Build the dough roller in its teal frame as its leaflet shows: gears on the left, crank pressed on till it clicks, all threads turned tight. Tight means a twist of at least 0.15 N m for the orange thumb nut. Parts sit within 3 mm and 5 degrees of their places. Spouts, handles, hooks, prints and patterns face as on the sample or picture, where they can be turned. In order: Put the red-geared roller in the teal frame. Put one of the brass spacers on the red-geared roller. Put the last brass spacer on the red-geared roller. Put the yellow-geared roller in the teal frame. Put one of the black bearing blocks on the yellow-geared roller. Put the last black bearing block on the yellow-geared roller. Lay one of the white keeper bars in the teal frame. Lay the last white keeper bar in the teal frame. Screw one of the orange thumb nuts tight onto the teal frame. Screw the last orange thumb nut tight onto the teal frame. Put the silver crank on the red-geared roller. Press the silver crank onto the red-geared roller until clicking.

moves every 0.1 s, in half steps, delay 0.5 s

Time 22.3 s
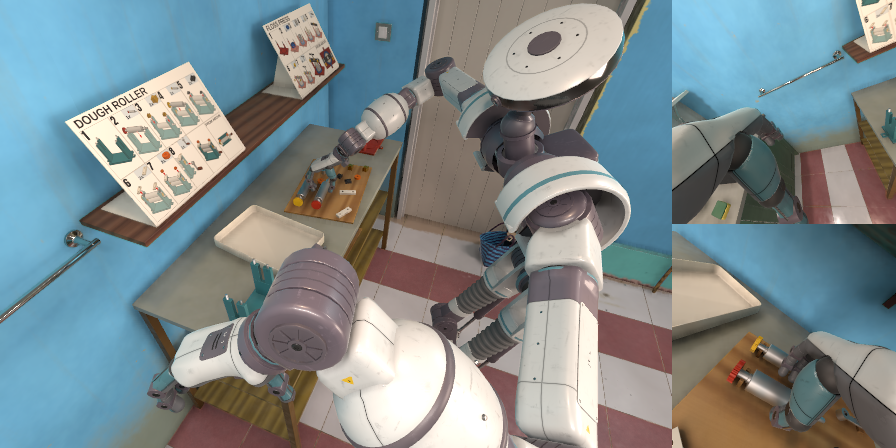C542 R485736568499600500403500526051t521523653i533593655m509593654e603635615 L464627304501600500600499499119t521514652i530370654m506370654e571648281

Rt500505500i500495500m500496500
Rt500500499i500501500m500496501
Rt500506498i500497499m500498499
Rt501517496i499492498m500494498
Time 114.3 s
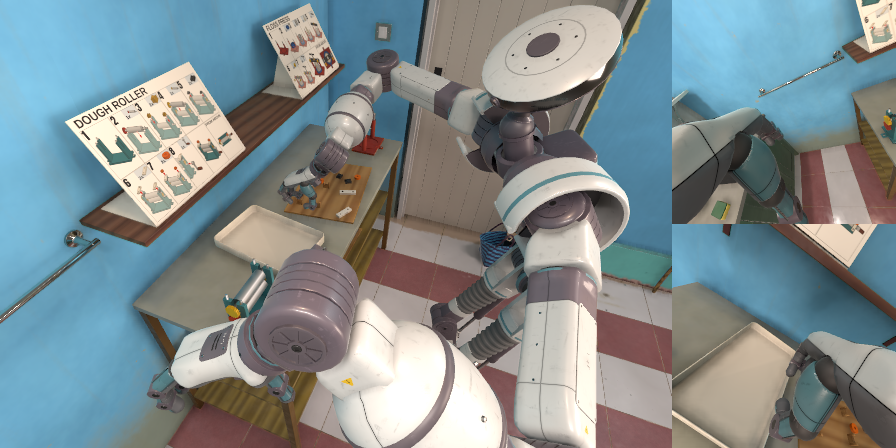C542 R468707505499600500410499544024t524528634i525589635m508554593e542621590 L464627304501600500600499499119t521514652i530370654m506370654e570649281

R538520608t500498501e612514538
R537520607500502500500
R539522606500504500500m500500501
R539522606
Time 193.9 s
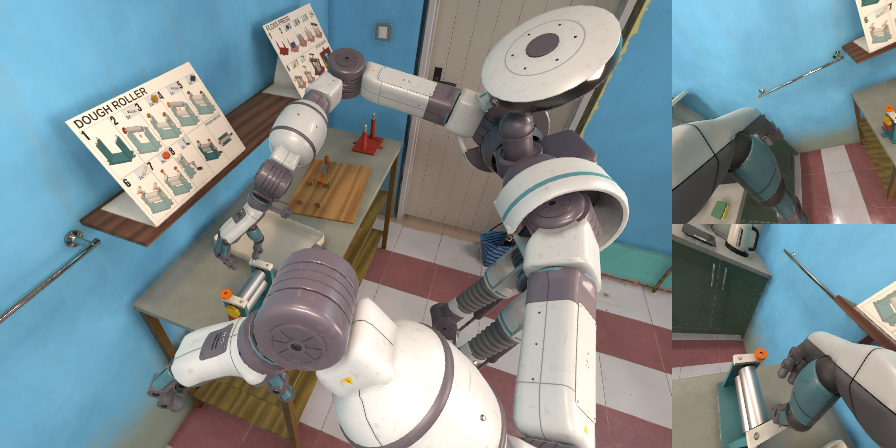C542 R435695432500600499409499459044t521526653i533590654m509590654e506606540 L464627304501600500600499499119t521514652i530370654m506370654e570649281

R533518610503516499500e560512580
R530520609501516498500e560512571
R530524609501516498500e565516574
R531524610501518498500e569516571
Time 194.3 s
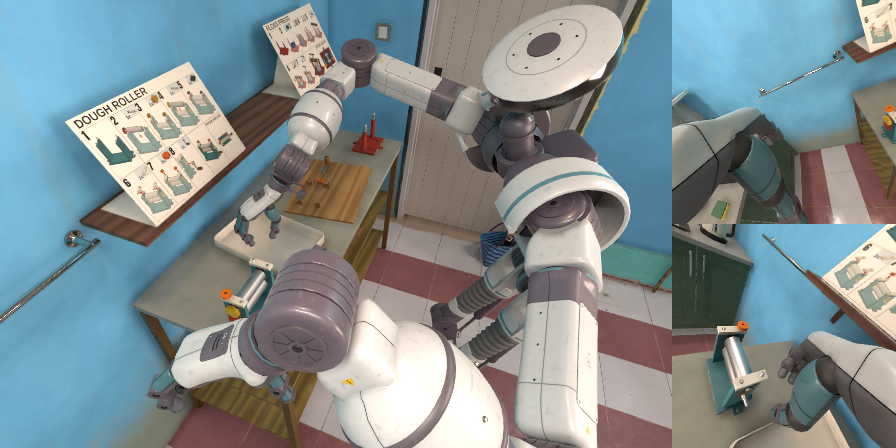C542 R444695454499600499404499471044t521526653i533590654m509590654e516604559 L464627304501600500600499499119t521514652i530370654m506370654e570648281

R529520611503518499500e569518564
R529524611503518499500e570518561
R530524609501516498500e577522561
R530522609500516500500e582522559
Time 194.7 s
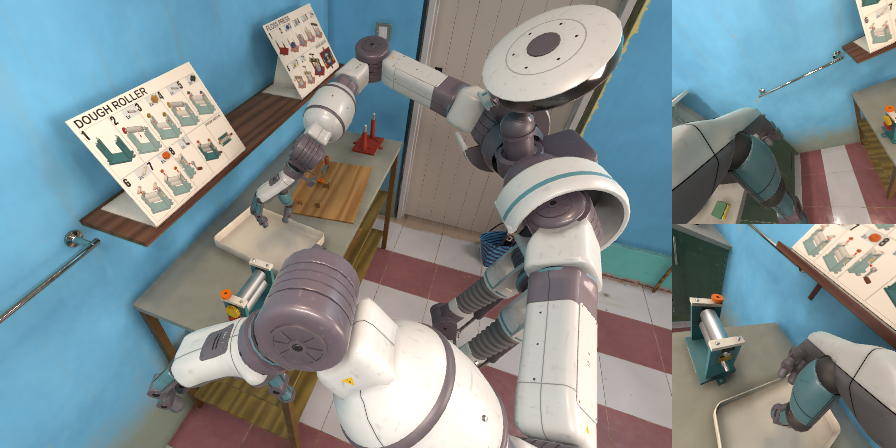C542 R451699477500600499401499483044t521526653i533590654m509590654e529607576 L464627304501600500600499499119t521514652i530370654m506370654e570648281

R531524610500516500500e582522552
R531522610502518501500e579520545
R531524610503518499500
R530522609501516498500
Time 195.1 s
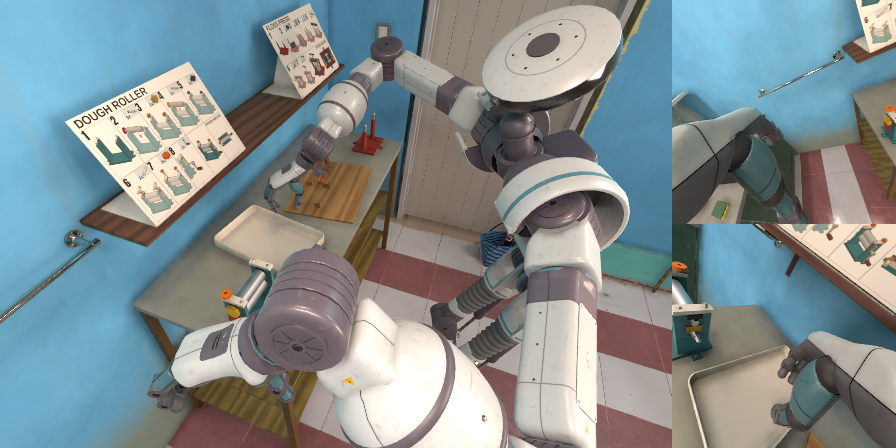C542 R457704501500600499400500496044t521526653i533590654m509590654e544611591 L464627304501600500600499499119t521514652i530370654m506370654e570649281

R530522609501516498500
R530522609500516500500
R530522609500518500500
R531524610502518501500
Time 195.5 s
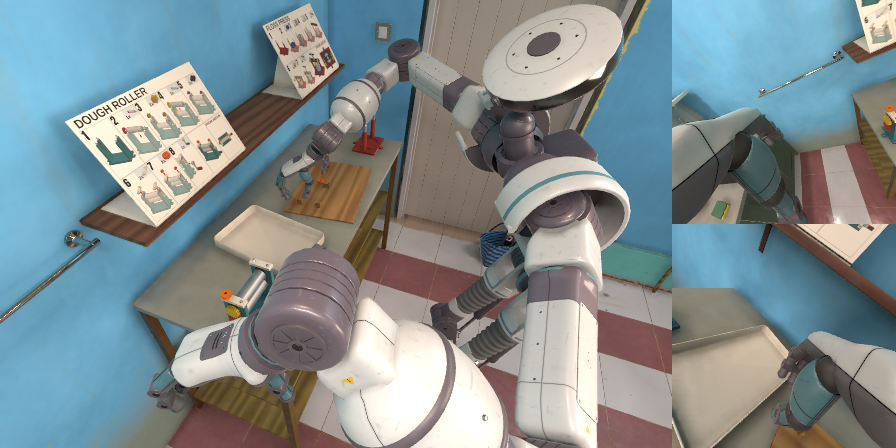C542 R463708524499600499400499508044t521526653i533590654m509590654e562616602 L464627304501600500600499499119t521514652i530370654m506370654e571648281

R530522609502518501500
R530522609500516500500
R530522609501516498500
R531522611503518499500
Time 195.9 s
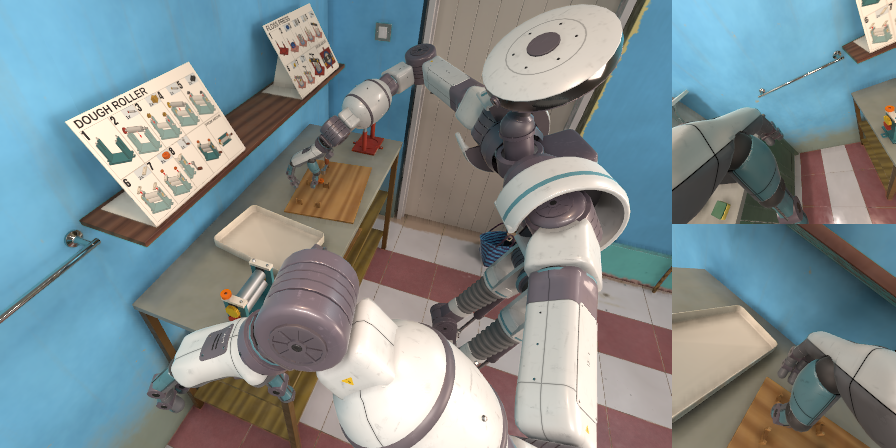C542 R470713547500600499402500520044t521526653i533590654m509590654e580622610 L464627304501600500600499499119t521514652i530370654m506370654e570648281

R527528604502516501500
R524540590500514500500
R518550568500510500500
R511558541502506501500
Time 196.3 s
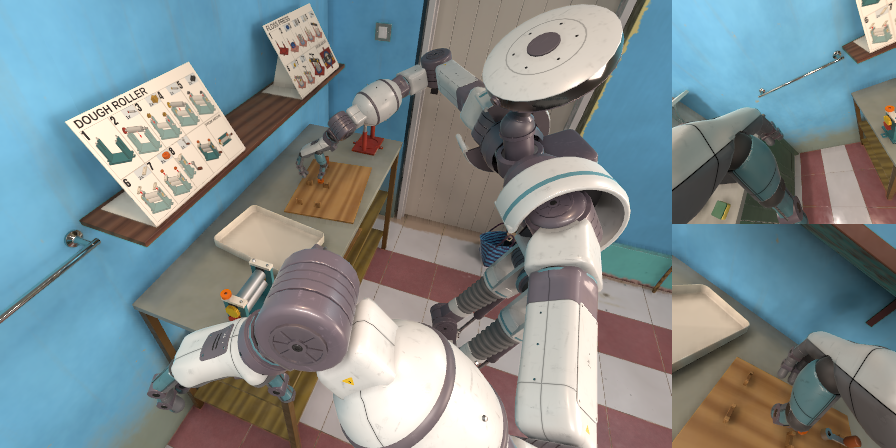C542 R476718570500600499405500532044t521526653i533590654m509590654e596627614 L464627304501600500600499499119t521514652i530370654m506370654e571648281

R505556519502504501500
R500548504
R500532500
hold
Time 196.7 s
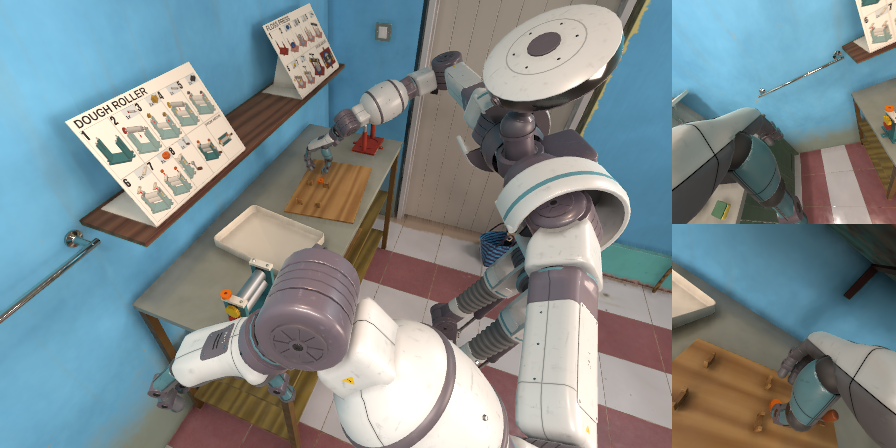C542 R482725590500600499409501542044t521526653i533590654m509590654e607629616 L465627304501600500600499499119t521514652i530370654m506370654e570648281

hold
hold
R500500500
R500502500t501502500i500499500m500499500
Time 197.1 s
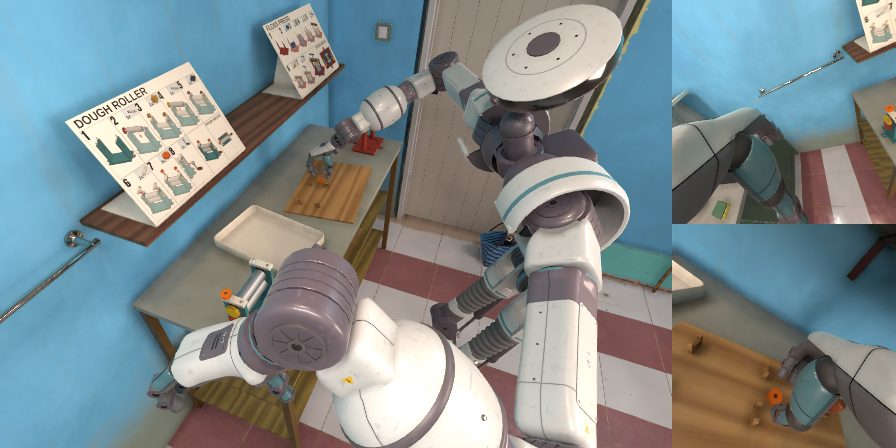C542 R483736594500600500410500544044t521526653i533590654m509590654e606630616 L464627304501600500600499499119t521514652i530370654m506370654e570648281

R500510500t501505500i500495500m500495500
R500518500
R500524500i500495500m500495500
R500524500t500503500i500495500m500495500
R500518500i500495500
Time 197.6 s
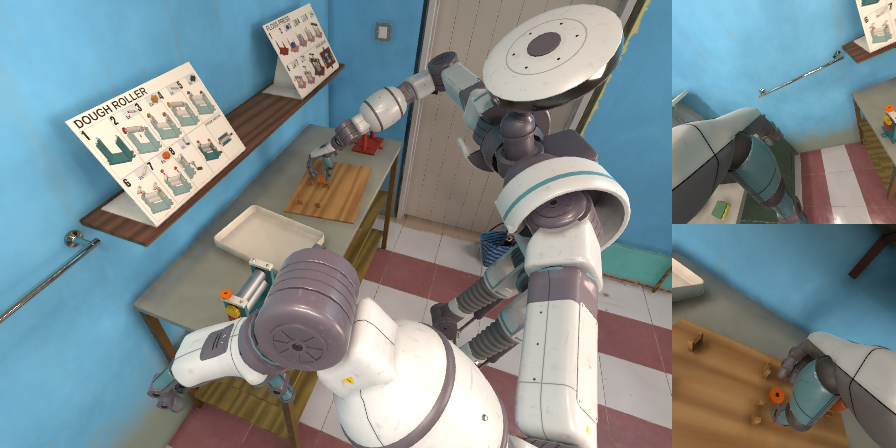C542 R483736594500600500410500544044t521526653i533590654m509590654e605630615 L464627304501600500600499499119t521514652i530370654m506370654e570648281

R500510500t500503500i500495500m500495500
Rt500503500i500495500m500495500
Rt500503500i500495500
R500500500t499503500i500495500m500495500
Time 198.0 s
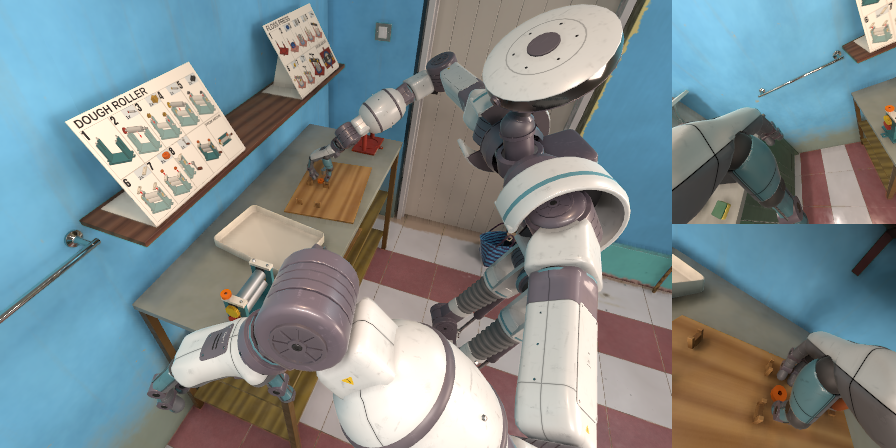C542 R483740594500600500410500544035t522530653i533585654m509585654e603631615 L464627304501600500600499499119t521514652i530370654m506370654e570648281

Rt499504500i500495500m500495500
Rt500499500i500500499
Rt501502500i500499500m500500499
Rt501507499i500497499m500499499
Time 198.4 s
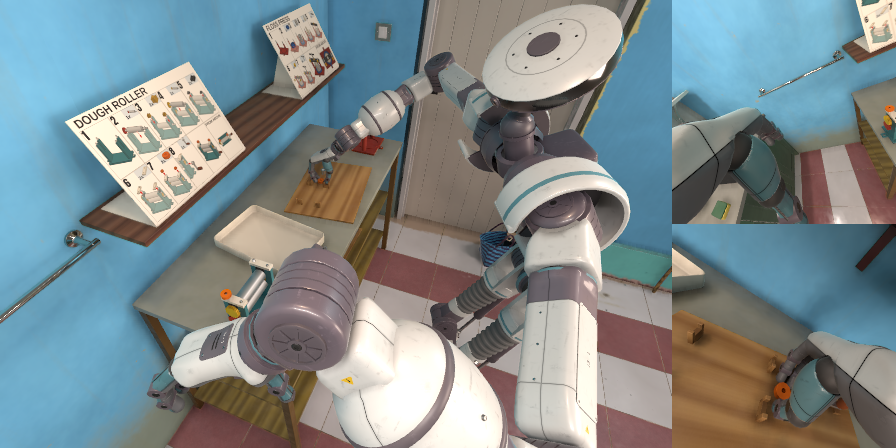C542 R483742594500600500410500544026t522533653i533579655m509580654e602631615 L464627304501600500600499499119t521514652i530370654m506370654e570648281

Rt501511498i499495499m500498499
Rt500508498i499496499
Rt500508499i499495499m500496499
Rt500507498
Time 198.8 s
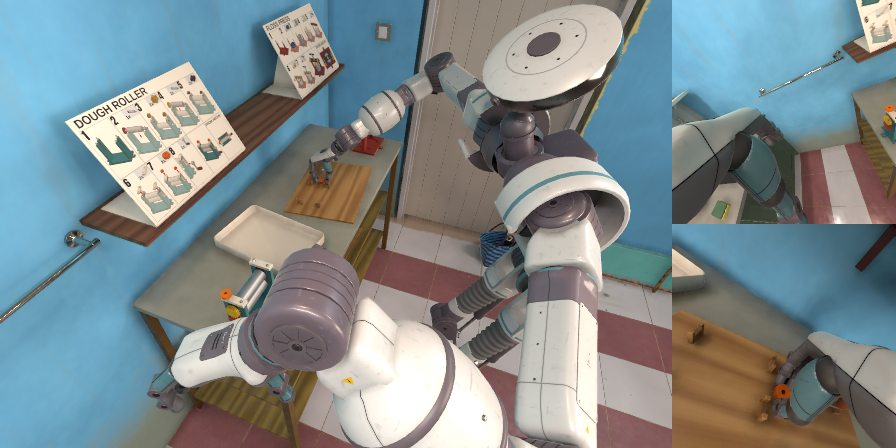C542 R483742594500600500410500544022t521534653i534575655m509575655e602631615 L464627304501600500600499499119t521514652i530370654m506370654e570648281

hold
Rt501508498m500496498
hold
Rt501509498i499495498
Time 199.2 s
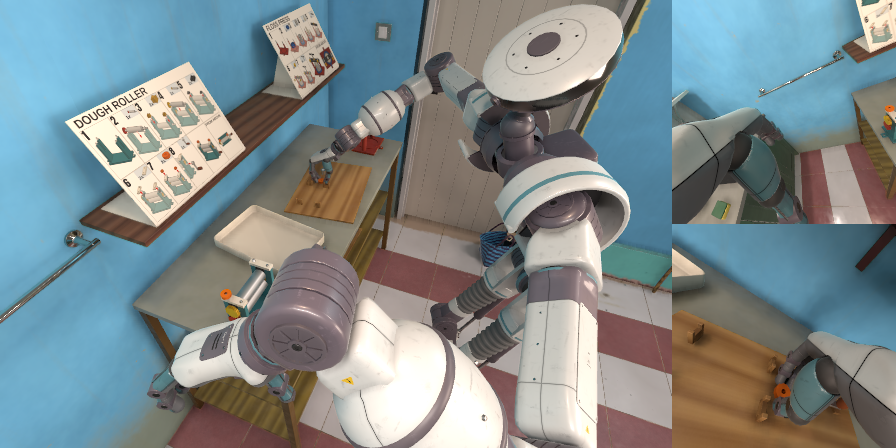C542 R483742594500600500410500544020t522536653i534576655m509576655e602631615 L464627304501600500600499499119t521514652i530370654m506370654e570648281

R500496500
R500480500
R500460500
R500444494500498500500t501510498i499495499m500496499
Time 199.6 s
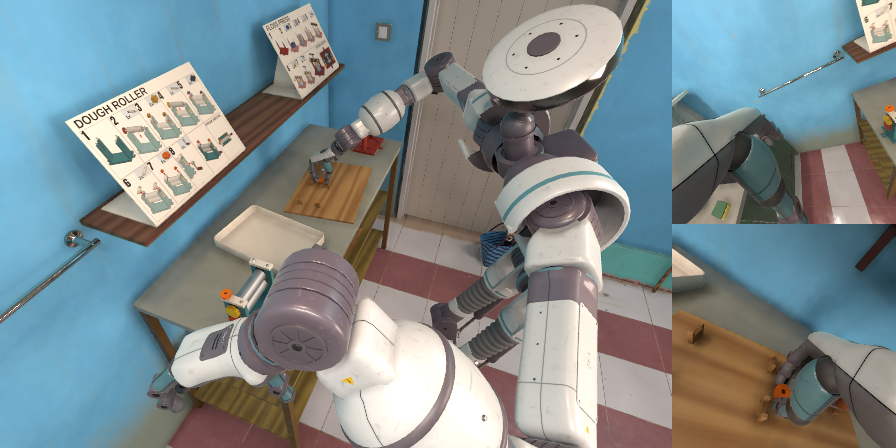C542 R483742594500600500410500544020t521535653i534575655m509576655e602631615 L464627304501600500600499499119t521514652i530370654m506370654e570648281

R498436484500496500500
R490436461500490500500
R482444439500484500500
R474458414501478498500i499494498m499495498
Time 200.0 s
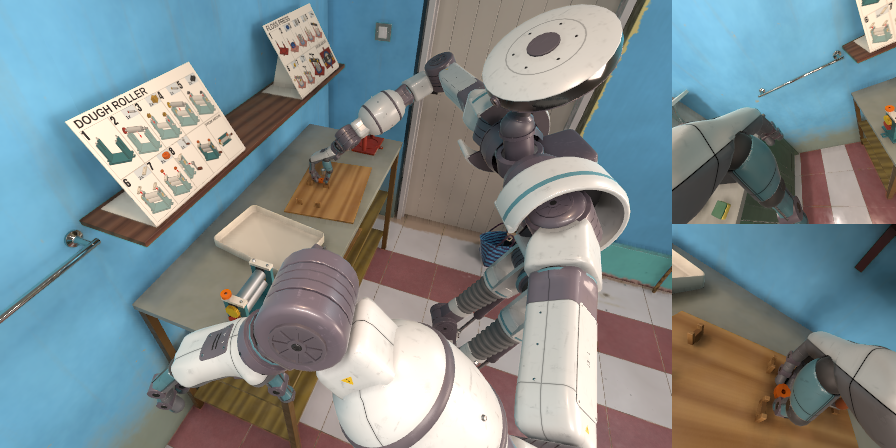C542 R483741594500600500410500544020t521535653i534575655m509575654e603631615 L464627304501600500600499499119t521514652i530370654m506370654e570648281

R469470399501476498500t501510498i499493498
R469474390498474499500
R470476393498472499500m500495498e442484494
R470474393500472500500e437482490
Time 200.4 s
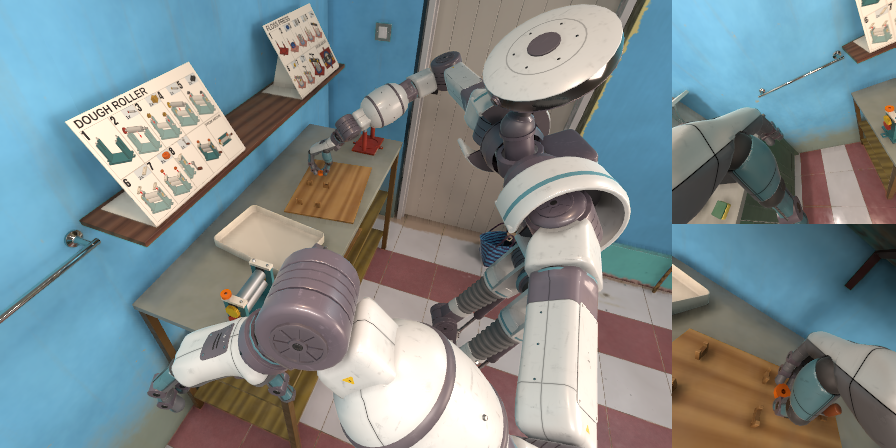C542 R482728591499600500409499541020t521536653i534575655m509576655e607630616 L465627304501600500600499499119t521514652i530370654m506370654e570648281

R467470388500470500500e432480488
R467472383498470499500
R469478390498472499500
R468476392499472502500
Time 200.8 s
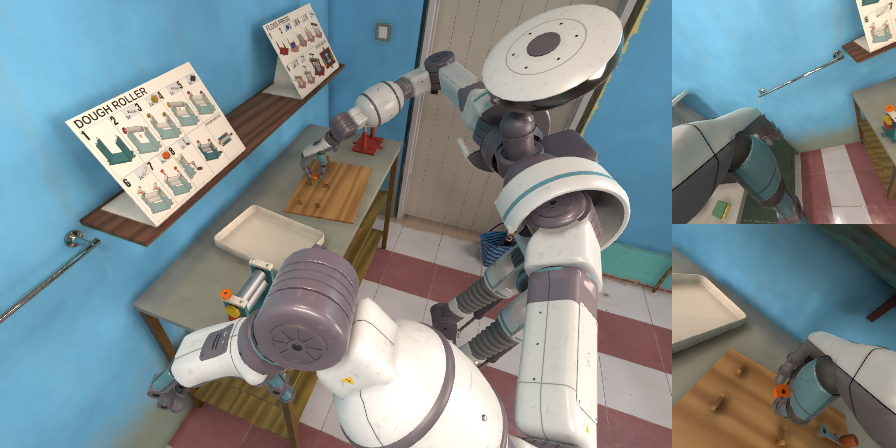C542 R476721571500600500403500525019t521535653i534575655m508575654e599629615 L464627304501600500600499499119t521514652i530370654m506370654e570648281

R470474393499474502500e426480475
R472474394498474499500e422478469
R470474391498472499500e420480463
R470476391498472499500e422480462
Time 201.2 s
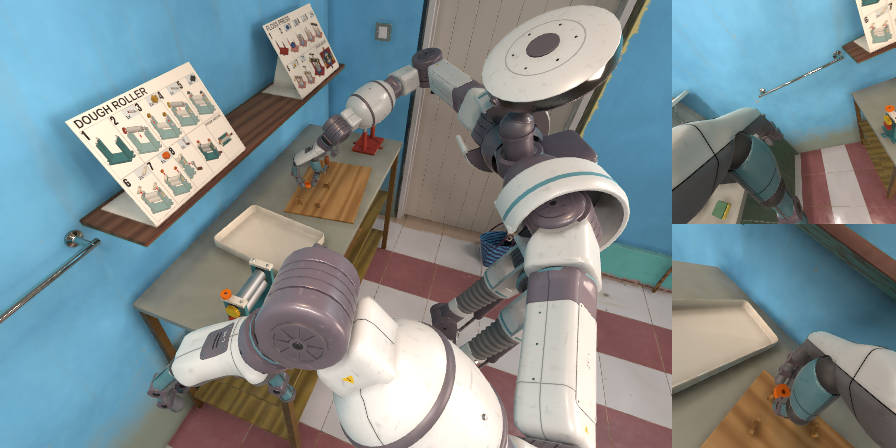C542 R470715548500600500400500505019t521535653i534574655m509575654e585626612 L464627304501600500600499499119t521514652i530370654m506370654e570649281

R468476392500472500500e420480457
R470476393500472500500e422480453
R470474393499472502500e425478450
R470474393497474501500e427478447
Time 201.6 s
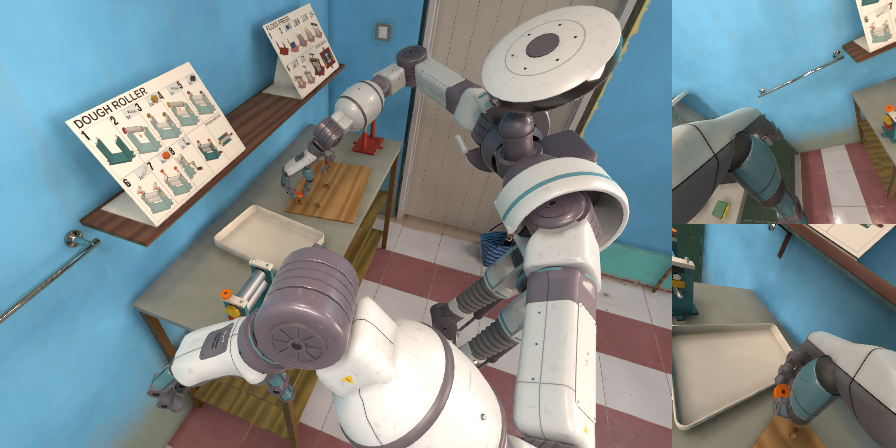C542 R463710525500600500401500485019t521535653i534574655m509575654e569622606 L464627304501600500600499499119t521514652i530370654m506370654e570648281

R470472391498474499500e425478440
R470476391500472500500e427480436
R468474392499472502500e430482433
R470478393498472499500e434484433
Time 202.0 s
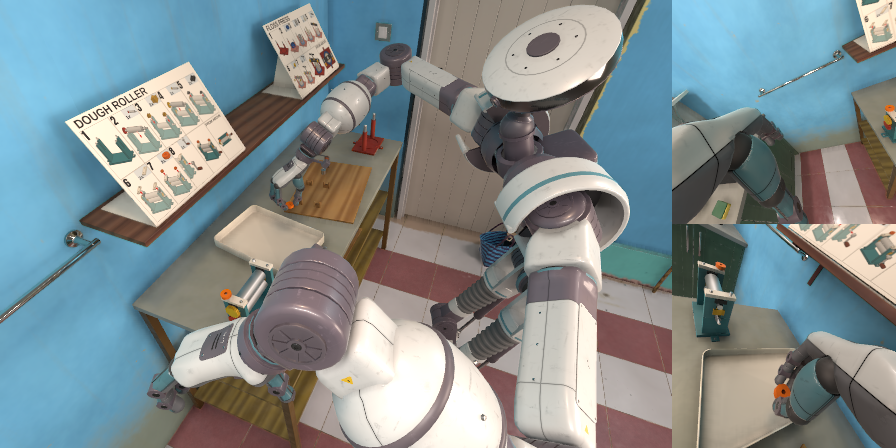C542 R457705502500600501406500465019t521535653i534574655m509575654e552618597 L464627304501600500600499499119t521514652i530370654m506370654e570648281

R468476392498474499500e435488426
R466482392499474502500t502511497e435492420
R465490393499474502500e437502416
R465500404498476499500e447512427
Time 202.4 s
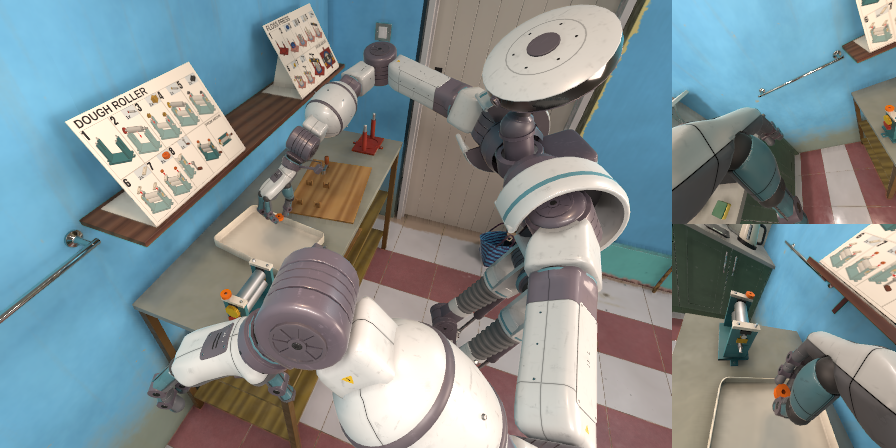C542 R451699479500600500415500447019t521535653i534574655m509575654e536613584 L464626304501600500600499499119t521514652i530370654m506370654e570648281

R467502420497478501500e458516438
R479514451499486502500
R490524477499494502500
R496522494
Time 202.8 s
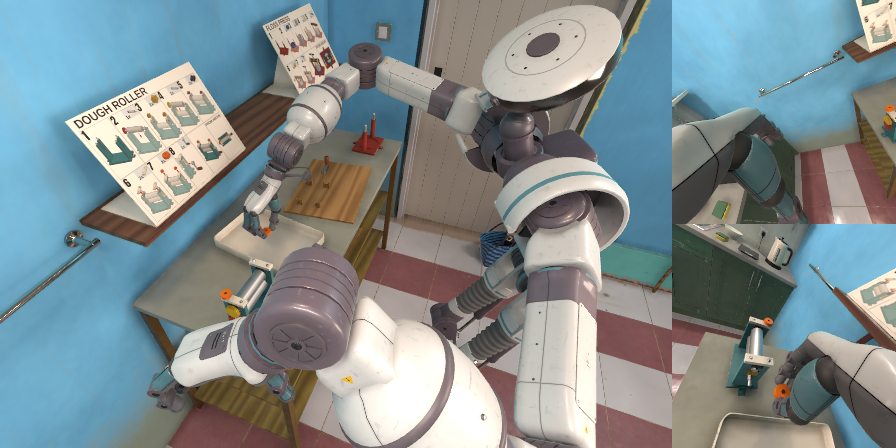C542 R444695456500600500427500431019t521535653i534574655m509575654e521610568 L464626304501600500600499499119t521514652i530370654m506370654e570648281

R500516500
R500510500
R500506500
hold
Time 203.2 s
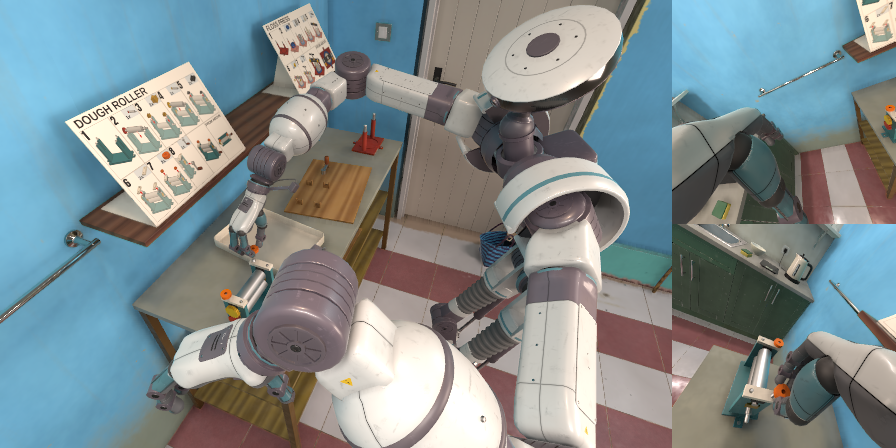C542 R438696439500600500439500421019t522535653i534575655m509575654e512613554 L464627304501600500600499499119t521514652i530370654m506370654e570648281

hold
hold
hold
R500502500
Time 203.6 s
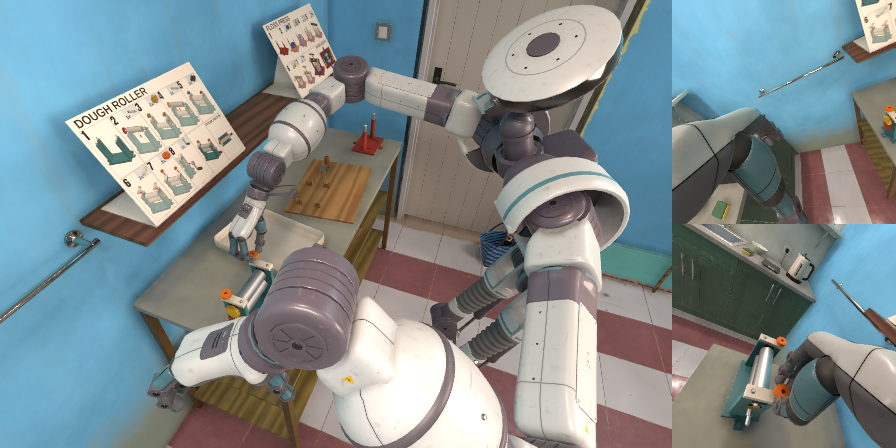C542 R437699439500600500439500421019t522535653i534575655m509575654e511615553 L464627304501600500600499499119t521514652i530370654m506370654e570648281

R500504500500502500500
R500506500500514500500
R500506500500526500500
R500506500501534498500e497478490
R500506500501536498500
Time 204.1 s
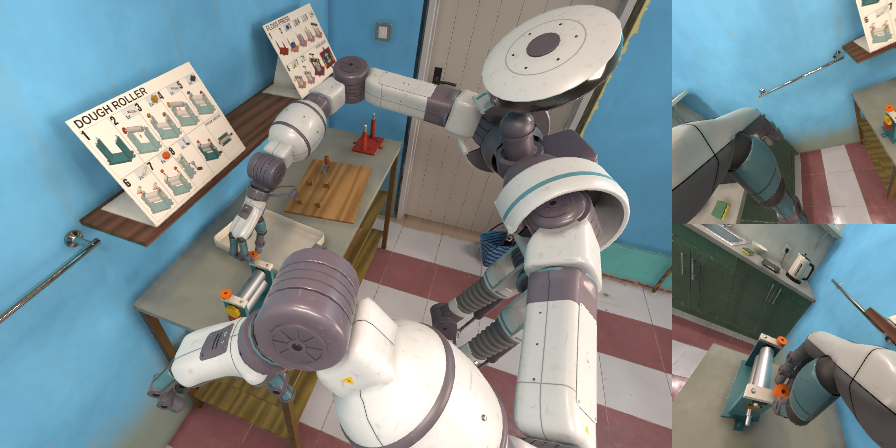C542 R437700439500600500439499421019t522535653i534575655m509575654e511615553 L464627304501600500600499499119t521514652i530370654m506370654e570648281

R500508500500536500500
R500508500502534501500
R499504502502532501500
R500500500500530500500e496494490
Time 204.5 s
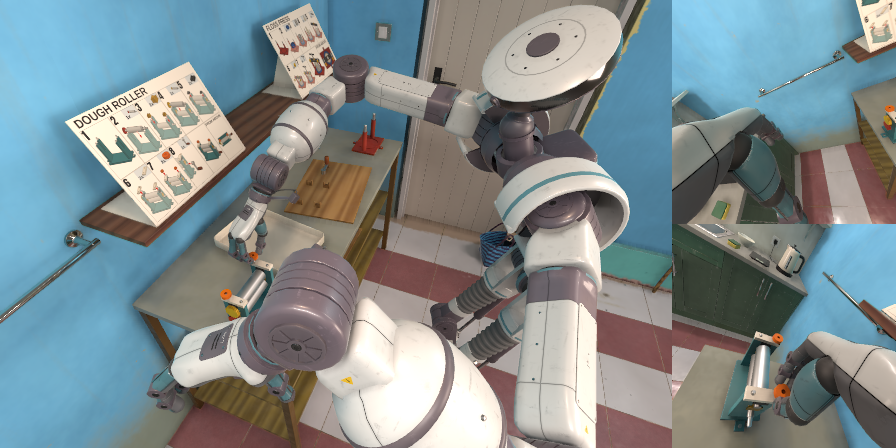C542 R437701439500600499430500429019t522536653i534575655m509575654e511614552 L464627304501600500600499499119t521514652i530370654m506370654e570648281

R502500501500528500500
R501500503502528501500t500509498m500497499
R499500502502528501500
R500500500502526501500t500510498m500496499
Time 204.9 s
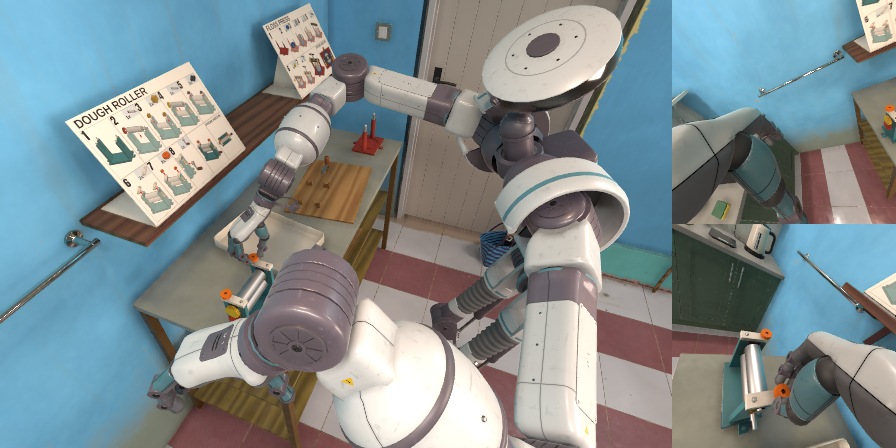C542 R437702438501600500414500449019t522536653i534575655m509575654e510613550 L464627304501600500600499499119t521514652i530370654m506370654e570649281

R500500500500516500500t499509498m500497499
Rt499508498i499495498m500498499
hold
Rt500508498m500497499
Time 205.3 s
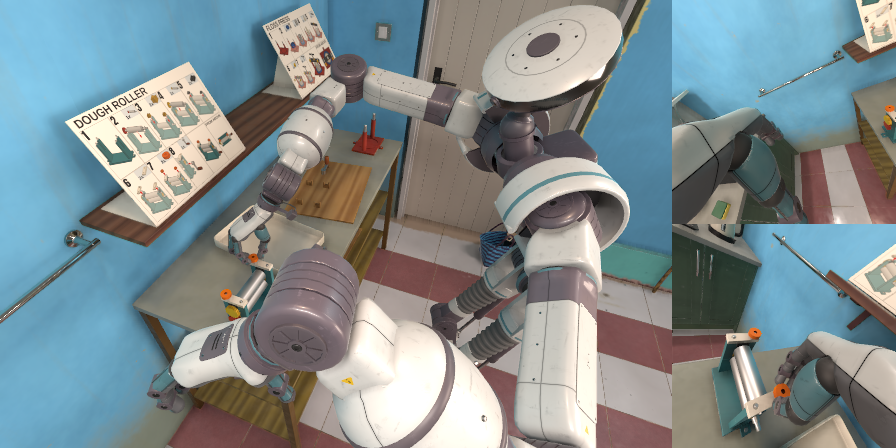C542 R437702439500600499405500469019t522536653i534575655m509575654e509613548 L464627304501600500600499499119t521514652i530370654m506370654e570648281

Rt500506499i499496499m500498499
R499500502500502500500t500502500i500498500m500499500
R501500503500504500500t500499500i500501500m500501500
R502500501500504500500
R500502500500504500500t500499500i500501500m500501500
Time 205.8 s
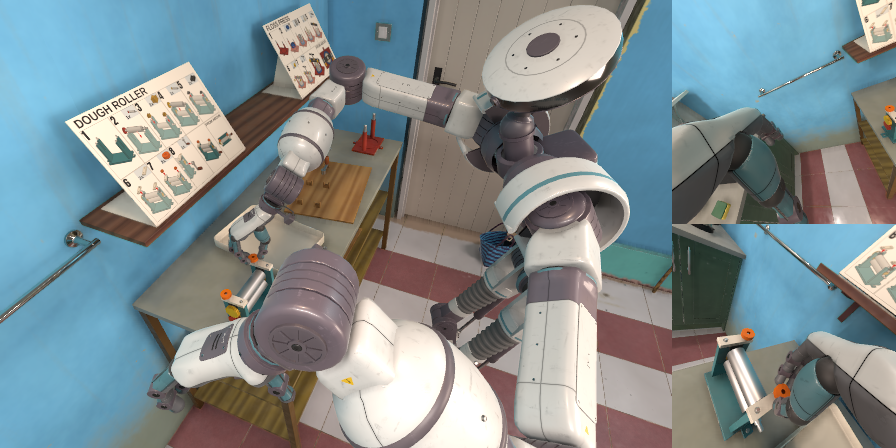C542 R437702439500600499402500478020t522535653i534575655m509576654e508613546 L464627304501600500600499499119t521514652i530370654m506370654e570648281

R499502502500504500500t500499500i500501500m500501500
R499500502500506500500t500497500i500503500m500503500
R500500500500506500500t500493500i499509500m500509500
Rt500494500i499512499
R493504497500494500500t500497500i499507500
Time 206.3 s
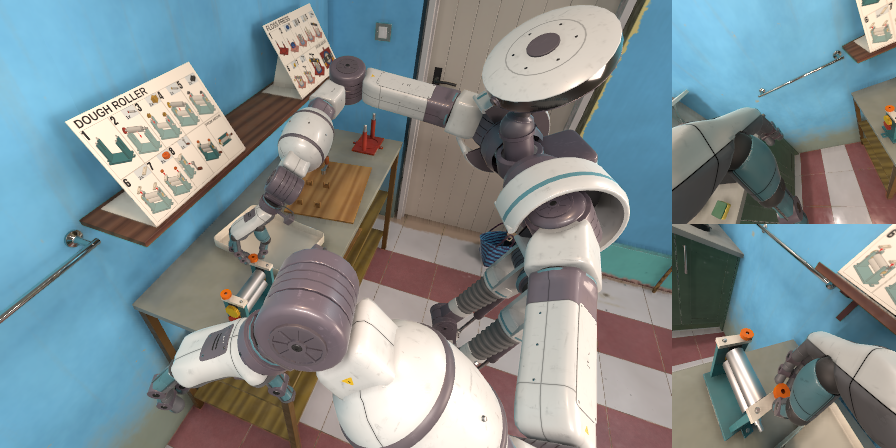C542 R437702439500600499402500480022t522534653i534576655m509577655e508613546 L464627304501600500600499499119t521514652i530370654m506370654e570648281

R485506494500488500500t500501500i500502500e497498492
R483506483501490498500t500502500
R483500472t500502500
R479500468
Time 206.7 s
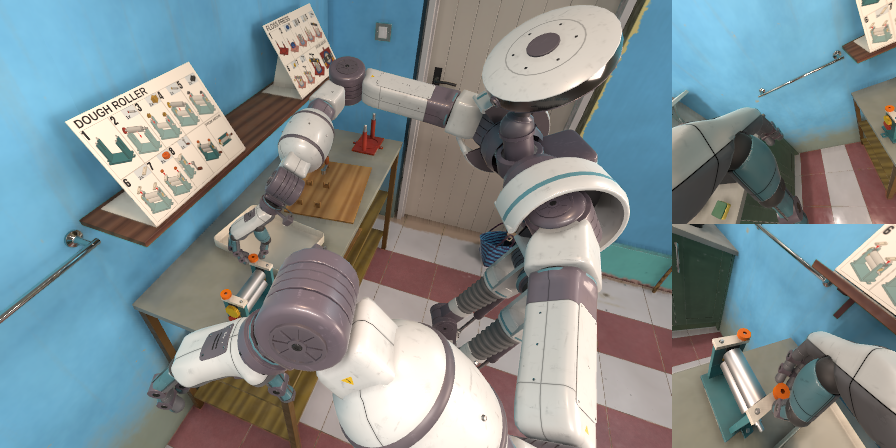C542 R437702439500600499401500484029t522531653i534580655m509580655e508614545 L464627304501600500600499499119t521514652i530370654m506370654e570648281

R467500476t501508499
R460502493t499510499
R460502510t498509499e497500492
R469500524t497506499e502498505
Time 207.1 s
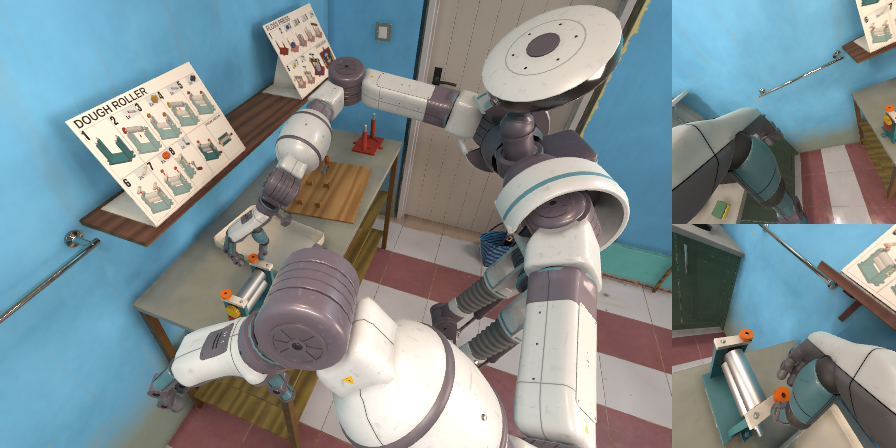C542 R435703437500600500402500478040t521525654i534587655m509586655e507613544 L464627304501600500600499499119t521514652i530370654m506370654e570648281

R480498533t495503499e508498518
R498498538t495499500e512498529
R511502537t497497500e514498534
R524500527t498496500
